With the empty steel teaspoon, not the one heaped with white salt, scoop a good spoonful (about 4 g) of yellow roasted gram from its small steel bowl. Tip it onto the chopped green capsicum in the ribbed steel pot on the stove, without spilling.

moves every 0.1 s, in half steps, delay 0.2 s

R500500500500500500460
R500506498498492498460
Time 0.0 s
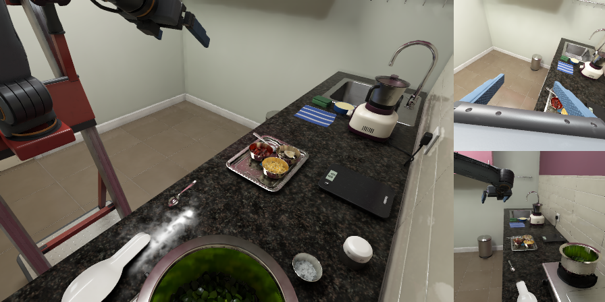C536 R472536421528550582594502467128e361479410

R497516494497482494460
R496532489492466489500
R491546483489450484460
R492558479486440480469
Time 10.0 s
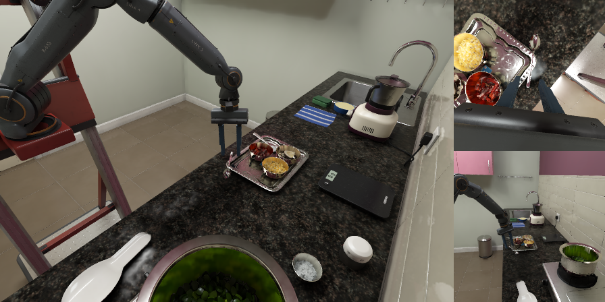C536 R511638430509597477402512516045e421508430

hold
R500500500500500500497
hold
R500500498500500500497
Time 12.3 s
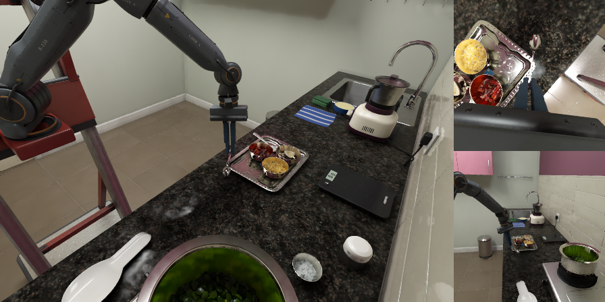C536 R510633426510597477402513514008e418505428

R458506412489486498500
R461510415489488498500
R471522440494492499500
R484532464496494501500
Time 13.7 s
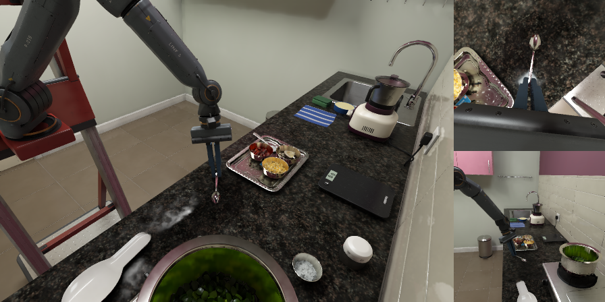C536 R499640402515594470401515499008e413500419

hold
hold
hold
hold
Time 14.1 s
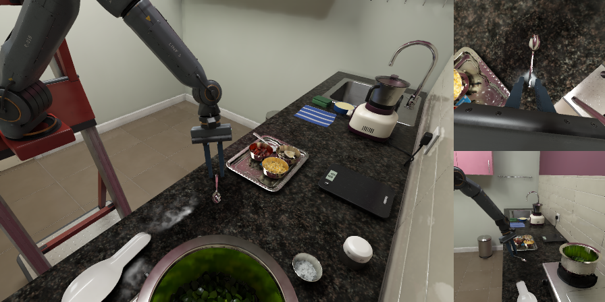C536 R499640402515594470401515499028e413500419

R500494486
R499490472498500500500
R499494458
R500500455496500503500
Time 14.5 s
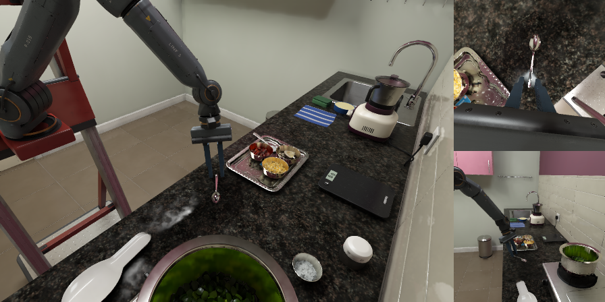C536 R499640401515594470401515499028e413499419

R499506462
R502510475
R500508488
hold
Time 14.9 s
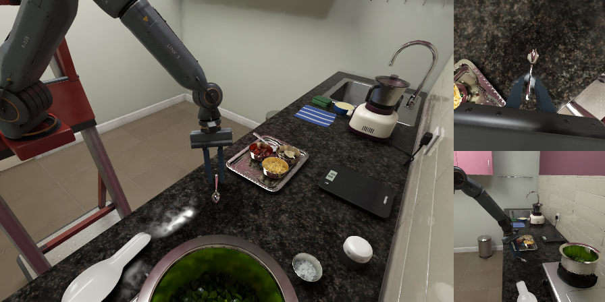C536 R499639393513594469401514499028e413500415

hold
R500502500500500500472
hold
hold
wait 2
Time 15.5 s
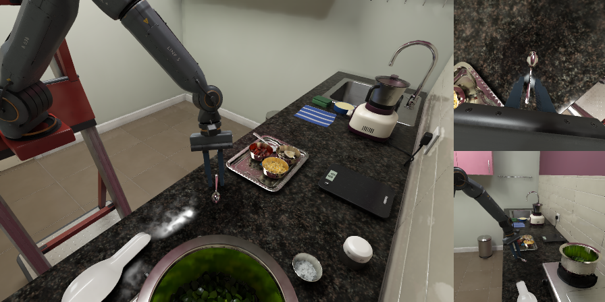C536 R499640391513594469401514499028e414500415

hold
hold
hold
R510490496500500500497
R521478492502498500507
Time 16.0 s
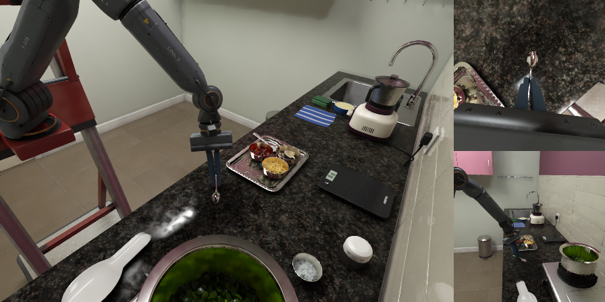C536 R499640391513594468401514499006e414500415

R540458487506496501500
R557442488508496501500
R575430499513492502500
R584426518517490503500
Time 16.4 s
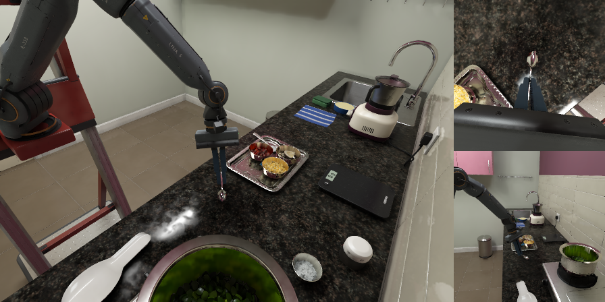C536 R505634389513595471401513497006e414500413

R584434540523486502500
R577446560525484502500
R572458575527484503500
R569466583529484503500
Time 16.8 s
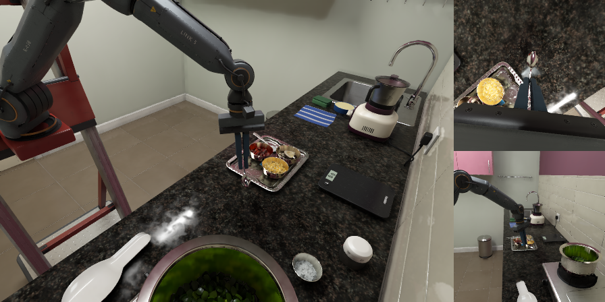C536 R521620395513598485401512491006e417503411

R565470584529482503500
R563468582529482503500
R560472577527484503500
R554476566523486504500
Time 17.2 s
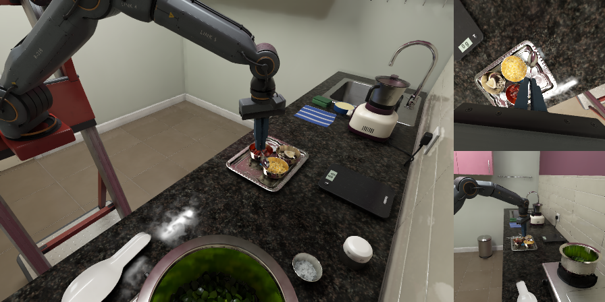C536 R535613412510599506402511481006e426511412

R538484546517490503500
R523490528512494500500
R510494512506498499500
hold
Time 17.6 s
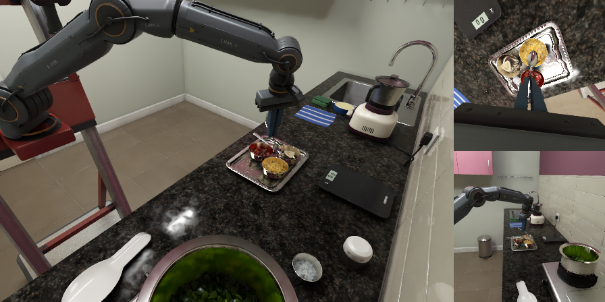C536 R545608424506598521404511474006e436524413

hold
hold
R498506502502500502490
R499514506507500503500
R496526511513500504500
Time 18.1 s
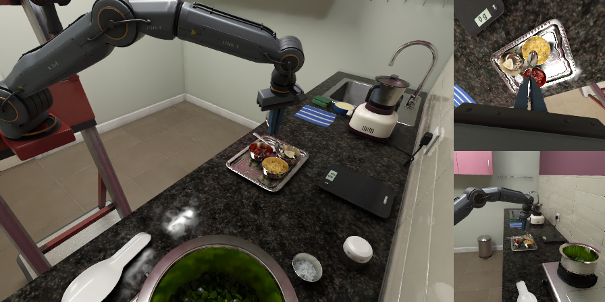C536 R546608425506597523404512474006e437525413

R494534513519500505500
R493542517521500506500
R493546517521500506500
R493544509517500505500
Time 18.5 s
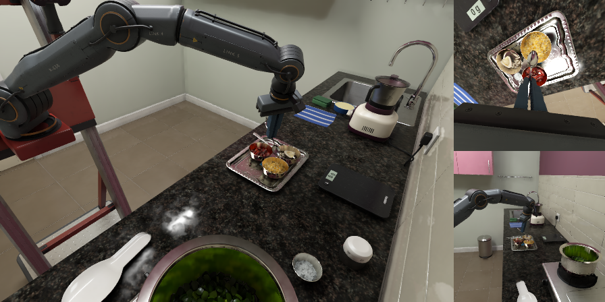C536 R545613427503595531404511475006e439528411

R498538498511500504500
R501534494504500501500
R504526489498500498500
R504520485491502495500
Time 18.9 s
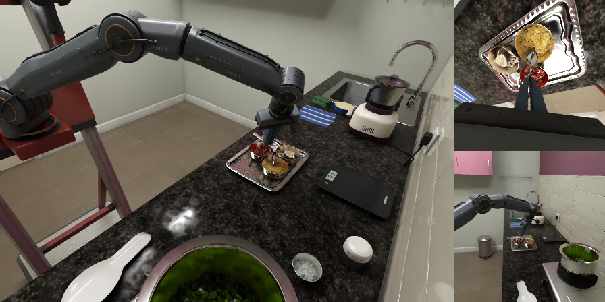C536 R544622429499591542404510476006e442534408

R506522485487500496500
R504520487483500495500
R506520487481500495500
R504514487479500494500
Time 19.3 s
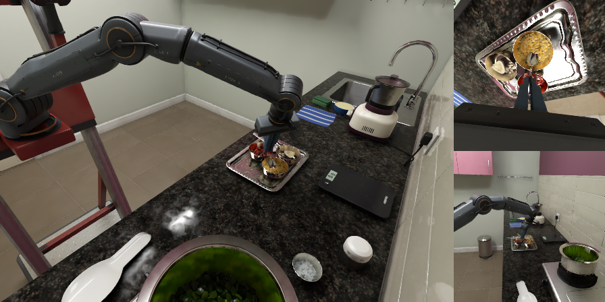C536 R545627427501593538404511476006e442535408

R506512485479500494500
R504506487478500492500
R502506489478500492500
R501502494476500492500
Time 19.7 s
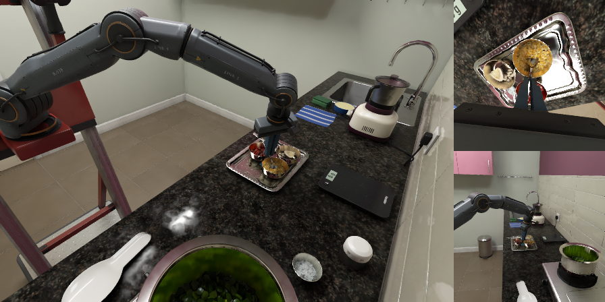C536 R546630424505597524404512474006e441532411

R501500496474500492500
R500500500472500493500
R500496502472502491500
R499494504470502491500
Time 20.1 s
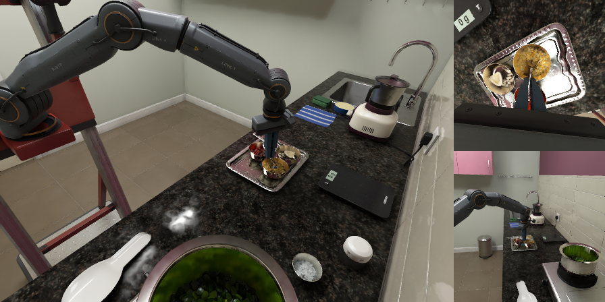C536 R546631422511599508405513472006e439527416

R499494506470500491500
R497490507470500489500
R497486507470500491500
R497486507476500492500
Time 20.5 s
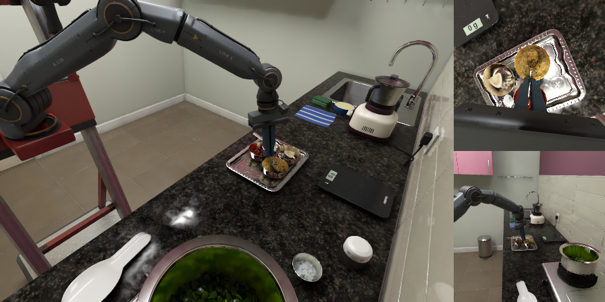C536 R546630423518598487406513469006e436523423

R499492504483500495500
R500494502
hold
hold
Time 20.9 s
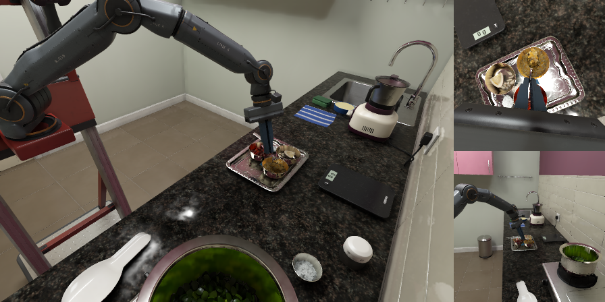C536 R546628424524593471407514467006e433521429

hold
hold
R497494492
R493486483500502500500
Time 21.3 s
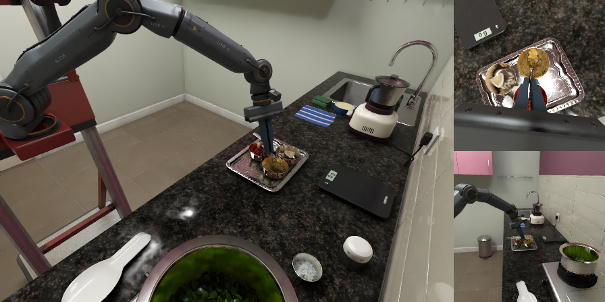C536 R546628424524592470407513467006e433521430

R489476469502504500500
R487468458502504500500
R482454440502506500500
R476444429500508502500
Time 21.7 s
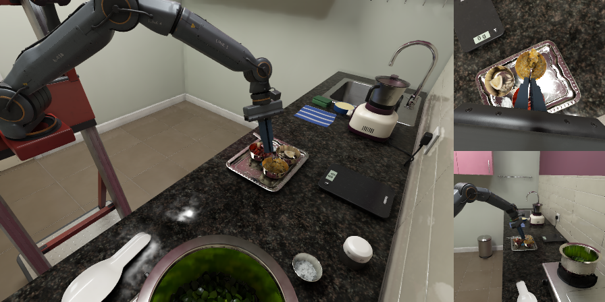C536 R545625421524592470406514468006e432519428

R474436417500508502500
R473434415500508502500
R471432412500510500500
R471432412502510500500
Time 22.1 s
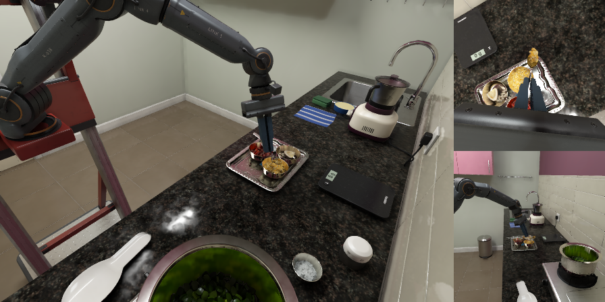C536 R541614407522593470405514473006e426512421

R470430410502510500500
R470432410500508502500
R471432412500508502500
R471436412500510502500
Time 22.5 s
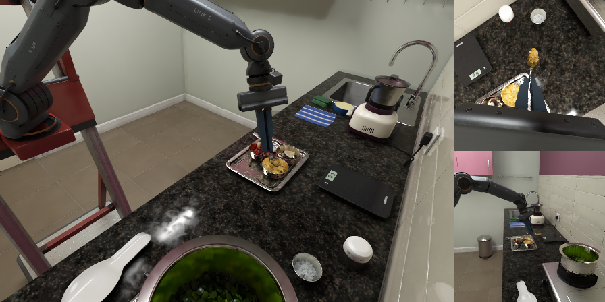C536 R535600388520593470403514479006e419505413

R470438408500510500500
R470444406500510500500
R469450402502508500500
R467456400502508500500
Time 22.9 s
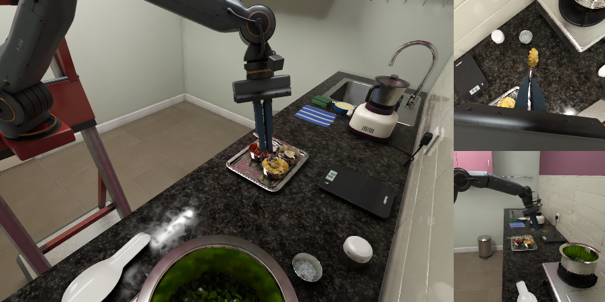C536 R529587370518594470402514486006e414501406

R464466395500508502500
R466472394500508502500
R465482392500508500500
R463488393500508500500
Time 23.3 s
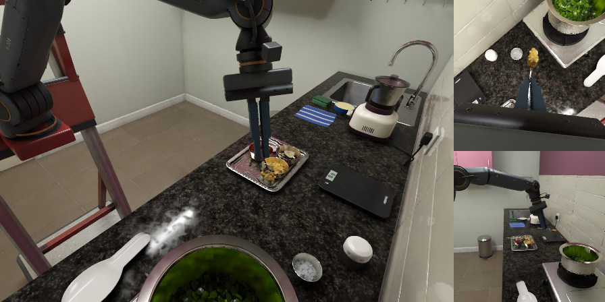C536 R522577349516594470401514492006e410499398

R461498391500506500500
R463502391500506500500
R464502395500506500500
R467504404500506500500
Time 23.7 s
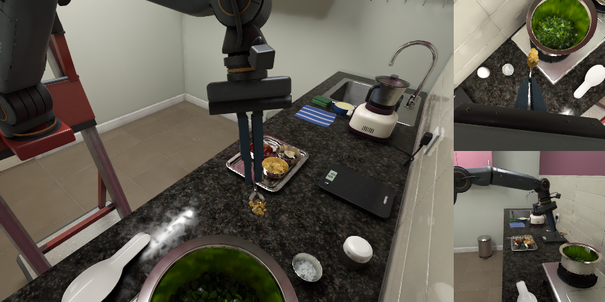C536 R515575326514595471401514497006e409501390

R470504420500506500500
R477502435
R484502456
R491502473498502500500
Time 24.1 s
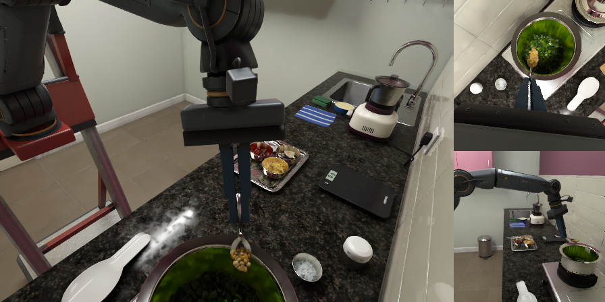C536 R508576306513595471401514501006e408504381

R496498489
hold
hold
hold
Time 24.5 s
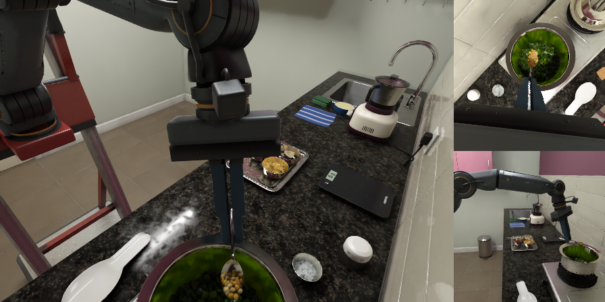C536 R506576300512595470401514503006e409505378

hold
R498500500509500494500
R498500500518500489500
R496500499531500482500
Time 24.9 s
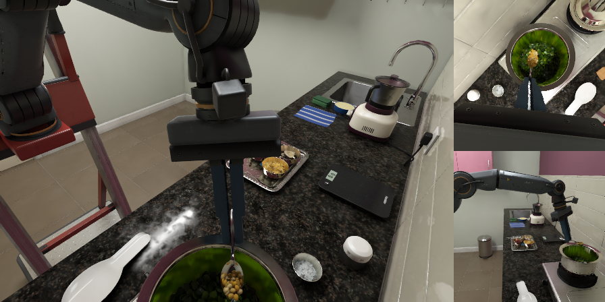C536 R506576300512595470401514503006e409505378

R496502499539500477500
R493500495542500472500
R493498495542500472500
R493498493542498472500
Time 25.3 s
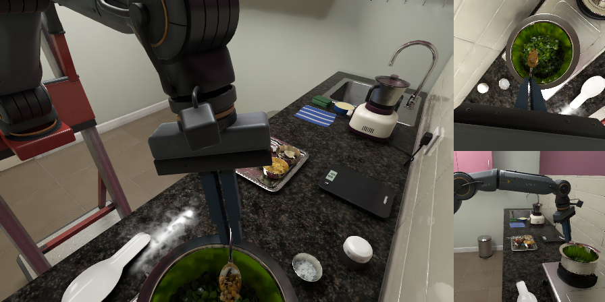C536 R505576300523597489403524507006e406506372

R492498491542498472500
R490496490542500472500
R490494490542500474500
R490494488544500474500
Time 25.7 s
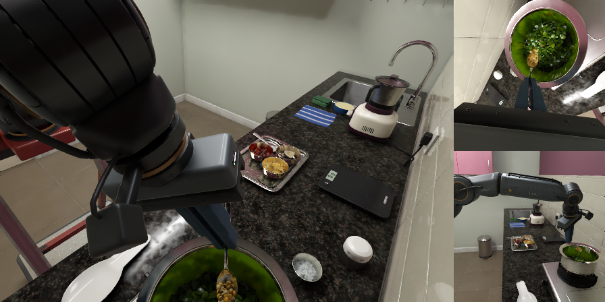C536 R504576298541590517409539516006e401510362

R491496485544500472500
R491498483542500472500
R489496484542500472500
R489500484542500472500
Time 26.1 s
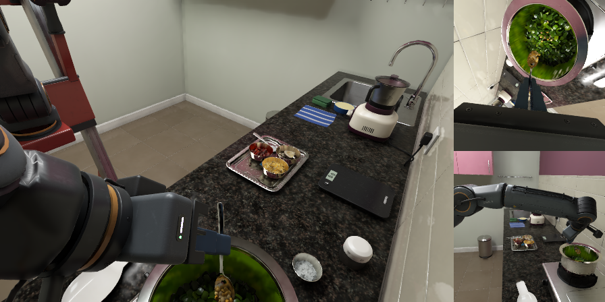C536 R502575296556571542417548530006e399518350

R489502484540500473500
R492502489533500478500
R492502491526500485500
R497500496513498492500
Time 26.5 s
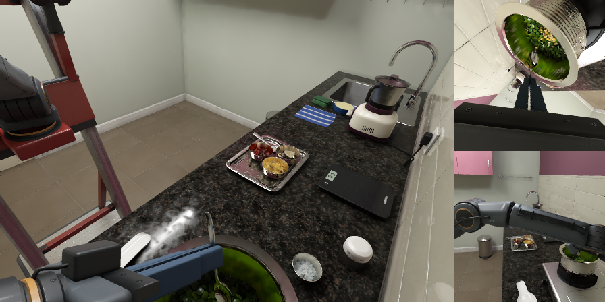C536 R500574292567544559427552545006e397529339

hold
R500498502500500500500
R500500500
R500498500500500500507
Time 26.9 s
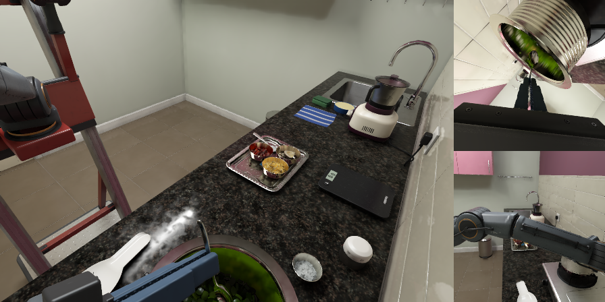C536 R499574291570532564430552550006e397535335

R502488502498502502500
R503472506493504507500
R505444515484506515500
R503426528479508522500
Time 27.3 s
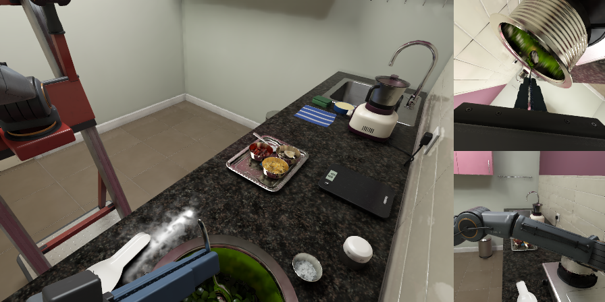C536 R499574291570532564430551551006e397534335

R497438555474510527500
R487466579471510529500
R479490599469512532500
R472508608469512534500
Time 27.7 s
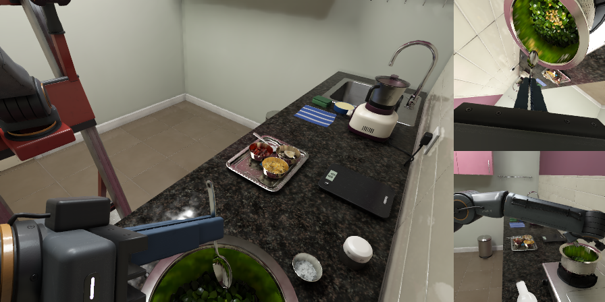C536 R499562297568550554426548548006e394518347

R471520617469512534500
R471528615469510534500
R471538613469510532500
R472548608471510531500
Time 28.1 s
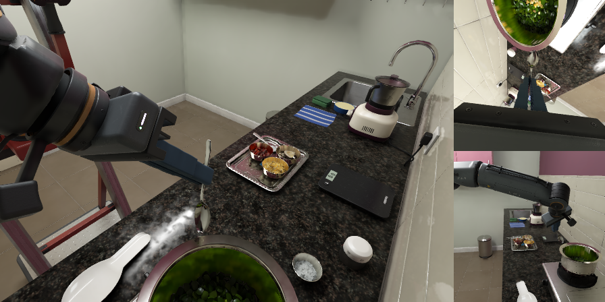C536 R494563319558574535421541545006e385494373

R473558604473512531500
R474570598473512529500
R475580592474510527500
R474586586476508526500
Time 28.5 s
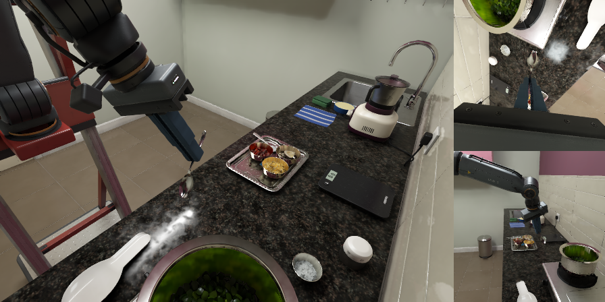C536 R488572342542590513416533543006e377484395

R477592579478508526500
R477596577478510524500
R477598577478510524500
R474596575478510524500
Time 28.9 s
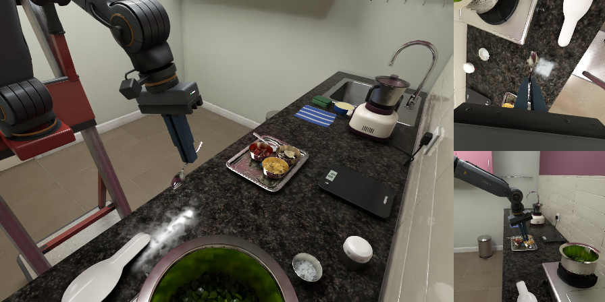C536 R482590360524597493414525544006e376482404

R476596571479508522500
R477596565481508520500
R479596554485508517500
R483596542488506514500
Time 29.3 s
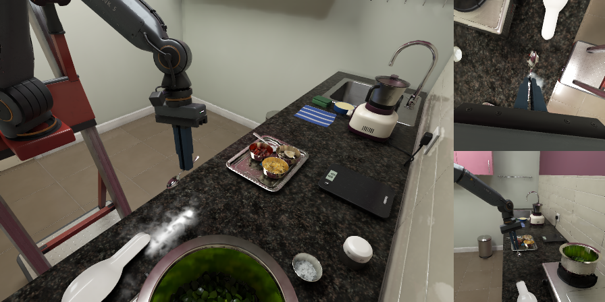C536 R477610375507597475413518546006e385485409

R490590526493504509500
R496584511
R498564502
R500542500
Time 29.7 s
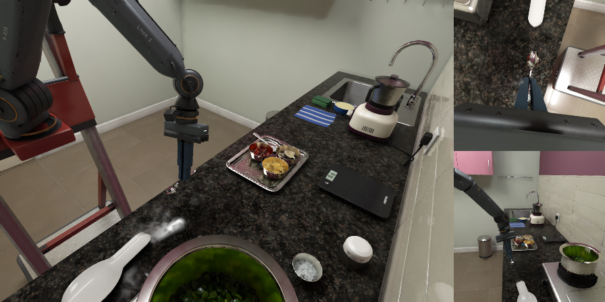C536 R474630384496594466413514548006e400491413

R500520500
hold
hold
hold
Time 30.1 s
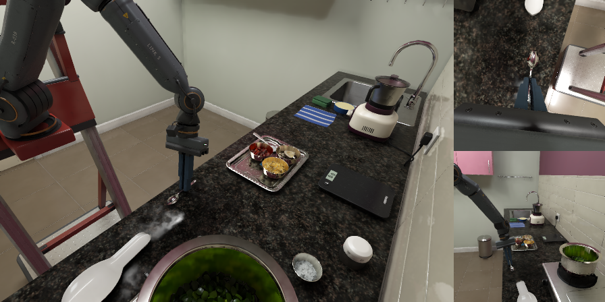C536 R473640384496594466413514548006e406495412

R500498500500500500515
hold
R500500500
hold
hold
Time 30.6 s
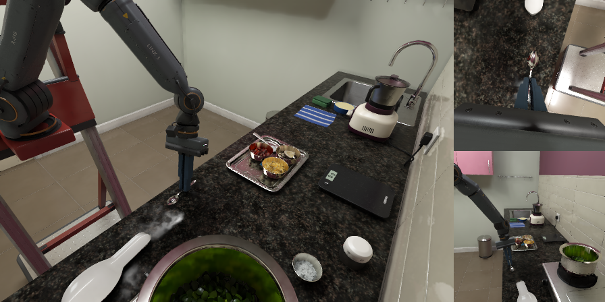C536 R473640384496594466413514548007e406495412

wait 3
R500488500500500500540
R500474500500500500540
R498448500500500500540
R492428501500500500540
